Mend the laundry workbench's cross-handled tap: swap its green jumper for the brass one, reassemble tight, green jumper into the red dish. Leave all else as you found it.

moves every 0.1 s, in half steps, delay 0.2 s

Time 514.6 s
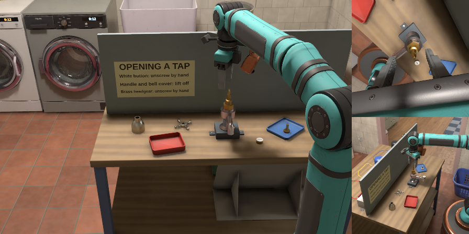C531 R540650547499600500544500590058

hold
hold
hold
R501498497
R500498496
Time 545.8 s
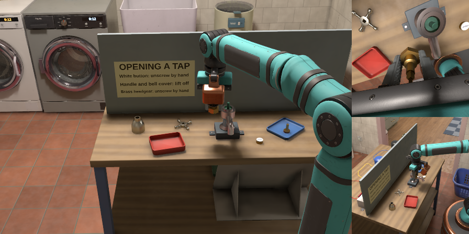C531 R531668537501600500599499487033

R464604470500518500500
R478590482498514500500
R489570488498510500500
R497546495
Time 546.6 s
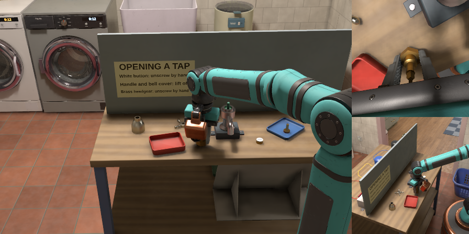C531 R520696529500600500596500472033

R501500498500500500525
hold
hold
hold
R500496500
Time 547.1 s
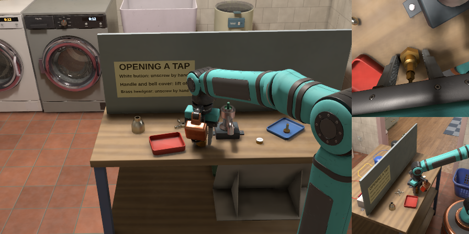C531 R521697529500600500596500472057

R500482500
R500464500
R501438498
R501418498
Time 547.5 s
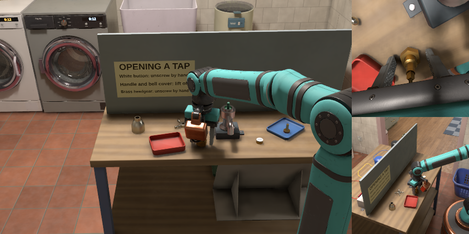C531 R520697529500600500596500472058

R502406499
R507404502502500501470
R525408515
R549414531
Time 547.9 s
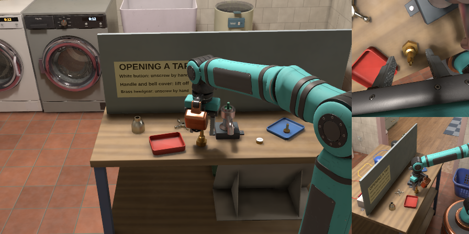C531 R520687529500600500596500472058

R574426551
R590442565
R597458567
R591472561499500498500
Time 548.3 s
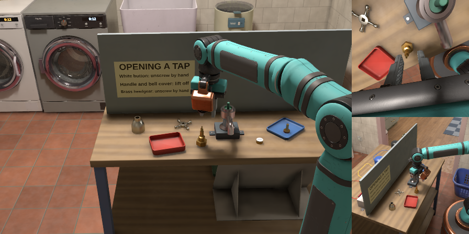C531 R525672533499600501596501472028

R567496545
R542518529
R520532513
R507534504
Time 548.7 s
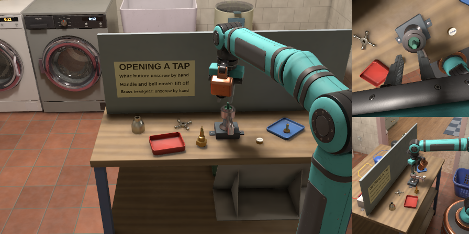C531 R541665544499600500596501472028

R502522499
R501512498
hold
hold
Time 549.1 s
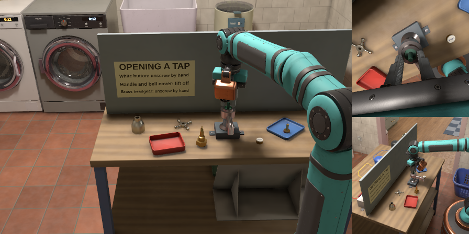C531 R544671547500600500596500472028

R499498498500500500472
hold
hold
hold
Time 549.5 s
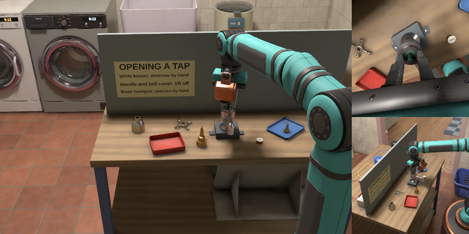C531 R544671546500600500596500472016

R501496498
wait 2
R499482498
R498466499
R490454495
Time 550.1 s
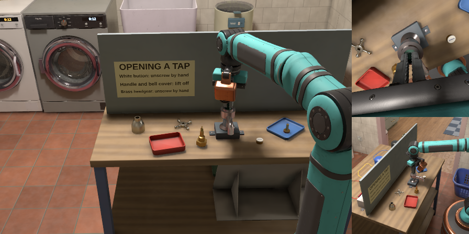C531 R544671546500600500596500472008

R475452486
R443468477
R415488467
R394512460
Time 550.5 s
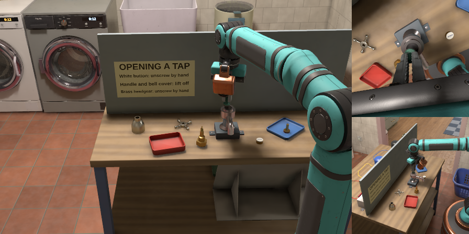C531 R542664546500600500596500472008

R385528457
R380536454
R378540453
R378542453501500502500
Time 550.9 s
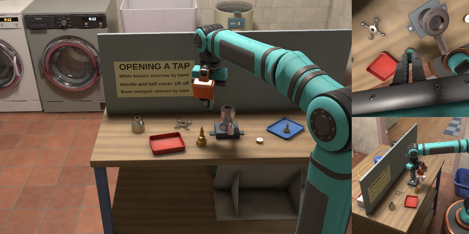C531 R524666539501600500596499472008

R380542454
R384544455
R392544459
R417542468
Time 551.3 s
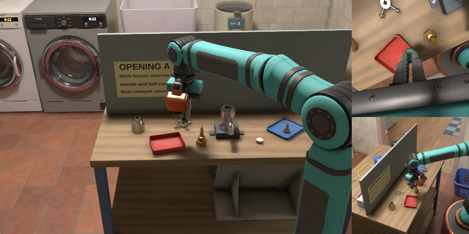C531 R504673532501600501596499471008

R446536479
R474524489
hold
hold
